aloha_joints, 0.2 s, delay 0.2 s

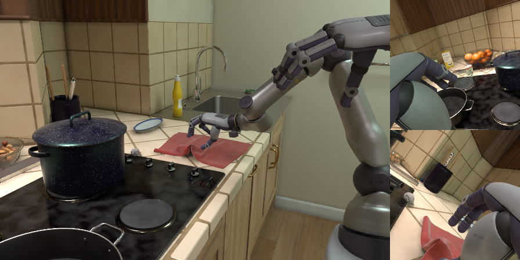R joints -1 17 119 35 -38 -44, 577 -345 69, 55 -15 -82, 79 -21 57, 49, tips 16 19 136, 26 85 138, 5 85 138, -11 30 88. L joints -95 -23 119 -62 102 105, 237 162 373, 45 -24 -86, -87 -35 -35, 106, tips 17 12 136, 28 -115 137, 5 -116 138, -18 -116 134. Camera 276 712 464, 27 -91 -31, -96 -29 1
[-1.663, -0.403, 2.081, -1.074, 1.788, 1.836, 1.00, 0.017, 0.012, 0.136, 0.028, -0.115, 0.137, 0.005, -0.116, 0.138, -0.018, -0.116, 0.134, -0.021, 0.291, 2.079, 0.616, -0.668, -0.775, 0.47, 0.016, 0.019, 0.136, 0.026, 0.085, 0.138, 0.005, 0.085, 0.138, -0.011, 0.030, 0.088]

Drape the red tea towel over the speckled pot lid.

[-1.663, -0.403, 2.081, -1.074, 1.788, 1.835, 1.00, 0.017, 0.012, 0.136, 0.028, -0.115, 0.137, 0.006, -0.116, 0.138, -0.018, -0.116, 0.134, 0.024, 0.399, 2.099, 0.476, -0.763, -0.635, 0.35, 0.016, 0.024, 0.136, 0.025, 0.077, 0.138, 0.005, 0.077, 0.138, -0.011, 0.030, 0.087]
